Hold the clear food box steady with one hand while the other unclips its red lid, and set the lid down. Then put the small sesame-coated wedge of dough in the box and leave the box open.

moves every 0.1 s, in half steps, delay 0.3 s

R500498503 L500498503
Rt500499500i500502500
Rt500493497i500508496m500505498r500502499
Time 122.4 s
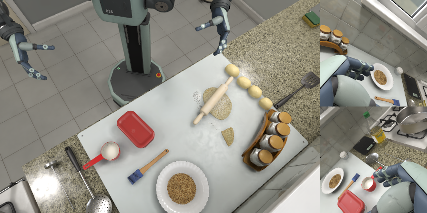C568 R417631340593532482469542415081t513490603i518589604m503590605r489590602e355611438 L545627360429518432430463562080t513510603i518411604m503411605r489410602e511583434

Rt500486492i500515491m500512493r500508496 L500500503
Rt499482488i500519487m500516489r500512493
Rt499485489i500518487m500515489r500518487
Rt500491492i500510491m500511492
Ri500504496m500506495r500509492
Rt501499498
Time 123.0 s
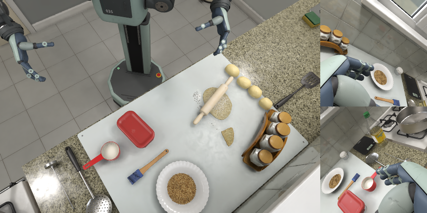C568 R417631341593532482469542415081t512477597i518601599m503600599r489597599e355611438 L545627360429518432430464562080t513510603i518411604m503411605r489410602e511583434

hold
Lt500501500i500498500
Lt500507497i500492496m500495498r500498499
Lt500514493i500486492m500490494r500492496
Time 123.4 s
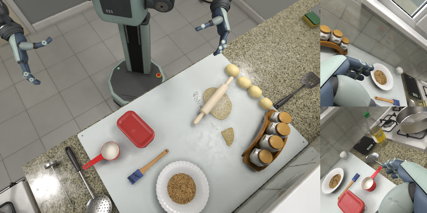C568 R417631340593532482469542415081t512469589i518610590m503610591r489610588e355611438 L545627360430518432430464562080t513510603i518411604m503411605r489410602e511583434

Lt499517489i500481487m500482488r500488493
Lt500515488i500485489m500487490r500482487
Lt499509492i500490491m500491493r500487490
Lt501504495m500494495
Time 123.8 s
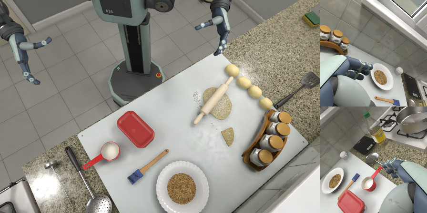C568 R417631340593532482469542415081t513469589i518610590m503611591r489611587e355611438 L545627360430518432430463562080t513516601i518406602m503406603r489407601e511583434

Lr500496497
hold
R502504501499500502500 L495506494498506496500
R506514499498500503500 L485520483494514491500
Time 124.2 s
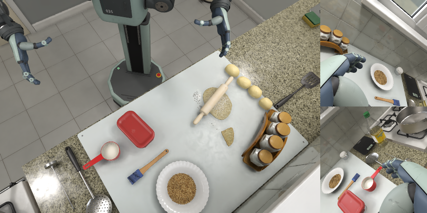C568 R417631340593532482469542415081t513469589i518610590m503611591r489611587e355611438 L545627360430518432430463562080t512531590i518391591m503392593r489391589e511583434

R512524496498500503500 L477532470491522484500e536504486
R517528493497502505500 L473538462489526480500e543508481
R519534494494502505500 L473538462489526480500e543512466
R520540492493500507500 L470538462489528480500e548514470
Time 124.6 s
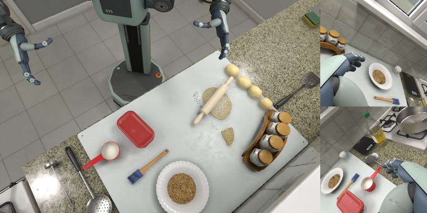C568 R417633340593533482468541414081t513469589i518610590m503611591r489611587e355611438 L543629358427520435432467566080t513531589i518390590m503389591r489389588e513584432

R521546490494500508500 L469538461489528480500e548516473
R522550489493502510500 L470538462489528480500
R524552490493502510500 L470540462489528480500e537524460
R524552490493502510500 L469540461489528480500e540526467
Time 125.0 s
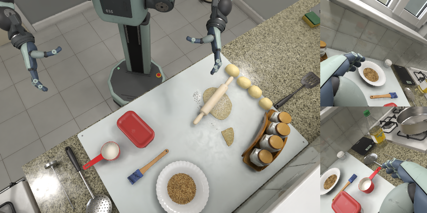C568 R421641338591536480466536413081t513469589i518610590m503611591r489611587e356612435 L536638350418526449444482581080t513531589i518390590m503389591r489389588e523586427

R524552490492500509500 L469538461488526479500e532528461
R524550490492500509500 L467538463489526480500e524530456
R522552489493502510500 L465538463490528479500e529532462
R524552490493502510500 L467538463490528479500e525534461
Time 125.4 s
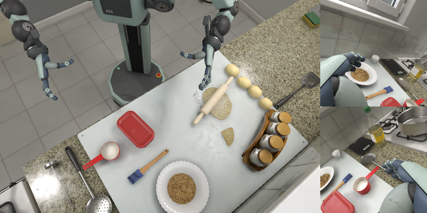C568 R426652335588542477463529412081t513469589i518610590m503611591r489611587e359613429 L529647341413535465461496592080t513531589i518390590m503389591r489389588e532591419

R526552491493502510500 L469536461489526480500e521536459
R524552490492502509500 L467538463489526480500e520538460
R522552489492500509500 L466536464488528479500
R522552489493500510500 L466536462488528479500
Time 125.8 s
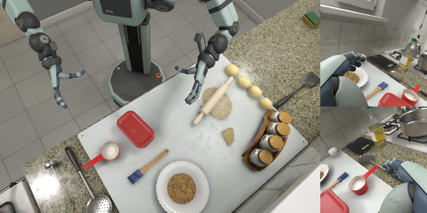C568 R432664332584547474460522411081t513469589i518610590m503611591r489611587e363615422 L522656333414547480482509598080t513531589i518390590m503389591r489389588e538598411

R522550489494502508500 L466538462489528480500e500546451
R521548490493502507500 L465538463489526480500e505548457
R520544492493500507500 L466536464489526480500e498550457
R519540494494500508500 L466536464490526479500
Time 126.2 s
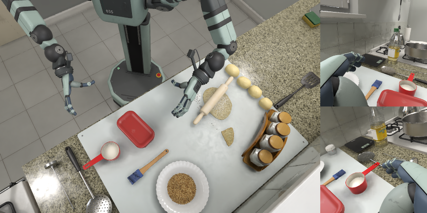C568 R437676328581551470458514410081t513469589i518610590m503611591r489611587e368619415 L515665324419558493505519598080t513531589i518390590m503389591r489389588e540607401

R517536493494502508500 L463536462490528479500
R515534493494502505500 L463538462489528480500
R513530495495500504500 L465538463489528480500
R511526495497500505500 L464536465489526480500
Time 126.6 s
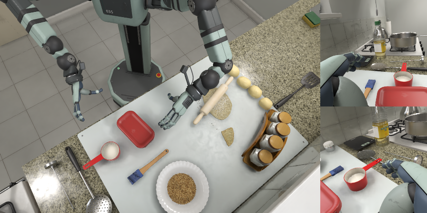C568 R442686326577554467457507410081t513469589i518610590m503611591r489611587e374623408 L508674316428570504528523593080t513531589i518390590m503389591r489389588e540617392

R509522497497500505500 L466532469488524482500
R508518499 L471526475490520486500e496592475
R506512502499500502500 L485516487494512491500e499566487
L494504498496504495500
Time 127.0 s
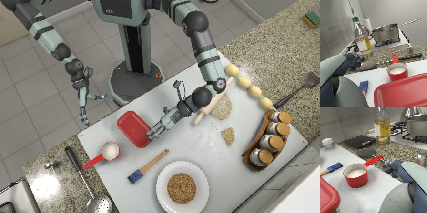C568 R445694324575557465456502410081t513469589i518610590m503611591r489611587e379627404 L501683307441580513551524583080t513531589i518390590m503389591r489389588e537633382

R498498503
L495494507
hold
hold
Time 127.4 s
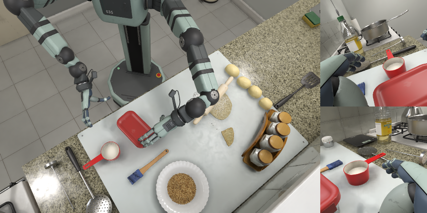C568 R447697323574558464456500410081t513469589i518610590m503611591r489611587e381629402 L498688303449585515561524576080t513531589i518390590m503389591r489389588e536646379

hold
hold
R497496505
hold
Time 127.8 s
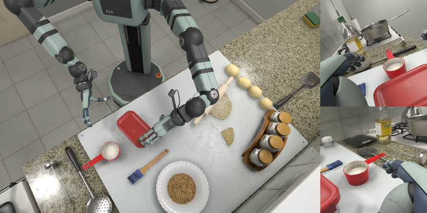C568 R446697323574557464456500410081t513469589i518610590m503611591r489611587e381629402 L498688303449585514561524576080t513531589i518390590m503389591r489389588e536646379

hold
hold
L473508515497502491500t499499502i500503503m500502502r500503502
L451518525495504479500t499497503i500504503m500501501e443422497
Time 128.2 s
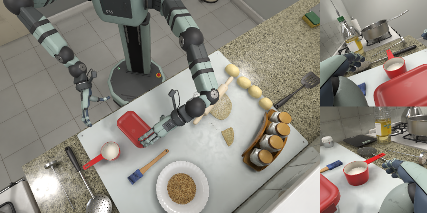C568 R446696323574557464456500410081t513469589i518610590m503611591r489611587e380629403 L498688303449585514561524576080t513531589i518390590m503389591r489389588e536646379

L438522530493504471500t500483511i500512507m500506503r500503502
L431528532492504465500t500498502i500501501m500502502
L435532530491506464500t500490506i500507504m500504502
L445536527491506467500t500507496i500495497m500499500
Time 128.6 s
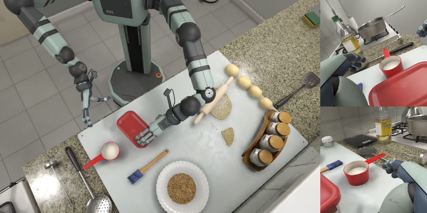C568 R447697323574558464456500410081t513469589i518610590m503611591r489611587e380629403 L493690305455589513564521574080t513530590i518392592m503390592r489391589e529637379

L465540519495504479500
L480542511
L494540505
L499530504500500500500t500501499
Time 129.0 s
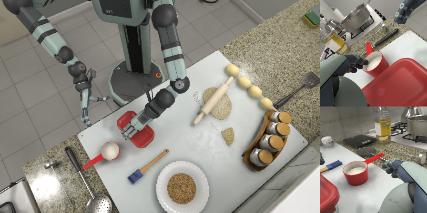C568 R446696323574557464456500410081t513469589i518610590m503611591r489611587e380629403 L480698311479598508570509571080t513522596i518398596m503394594r489392590e508623382

L500514503
L498502503
hold
hold
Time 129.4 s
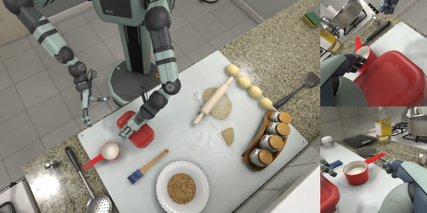C568 R446697323574557464456500410081t513469589i518610590m503611591r489611587e380629403 L478706312483598508571507570080t513528592i518393593m503393593r489392590e504626381

hold
hold
L499498504
hold
L499496504
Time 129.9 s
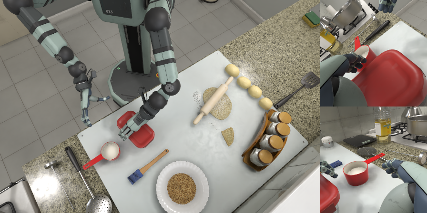C568 R446696323574557464456500410081t513469589i518610590m503611591r489611587e380629403 L478707312483598508571507570080t513528592i518393593m503393593r489392590e504626380

hold
hold
hold
Lt500497503i500505504m500503503r500503503
Lt500495504i500506505m500505504r500505504
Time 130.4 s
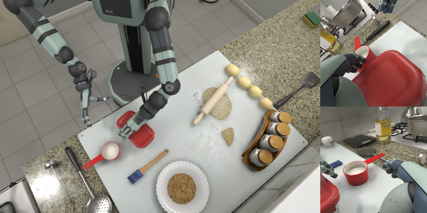C568 R446696323574557464456500410081t513469589i518610590m503611591r489611587e380629403 L478706312483598508571507570080t513528592i518393593m503393593r489392590e504626381

Li500507505r500505504
Li500507505m500505504r500506504
Lt500498501i500508505m500505504r500505504
Li500507504m500505503r500505503
Lt500498501i500503501m500506503r500505503
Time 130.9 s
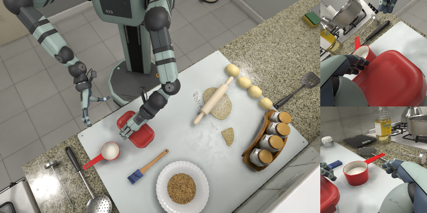C568 R446697323574557464456500410081t513469589i518610590m503611591r489611587e380629403 L477707312483598508571507570080t513524596i518399597m503397597r489397594e504626381

Lt500497502m500506503r500506503
Lt500496503m500505503r500505503
Lt500496503m500504503r500504503
Lt500496502m500504502r500504502
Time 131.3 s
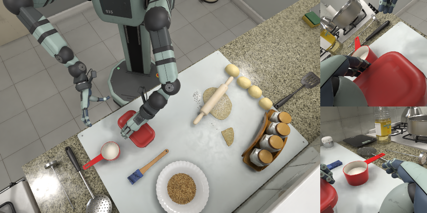C568 R446697323574557464456500410081t513469589i518610590m503611591r489611587e380629403 L477706312483598508571507570080t513521597i518405601m503403601r490403598e504626381

Lt500501499m500505502r500501500
Lt500491503i500503501m500502500r500502501
Lt500475506i500511504m500506501r500503501
Lt500460506i499519505m500510501r500505501
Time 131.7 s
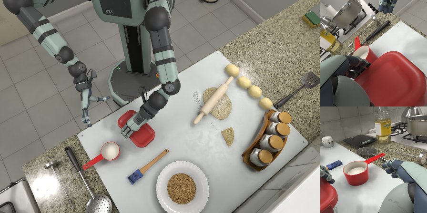C568 R446696323574557464456500410081t513469589i518610590m503611591r489611587e380629403 L478706312483598508571507570080t513518600i518405601m503408604r490407601e504626381

Lt500458503i499521504m500514501r500508502
Lm500515501
Li500521504
hold
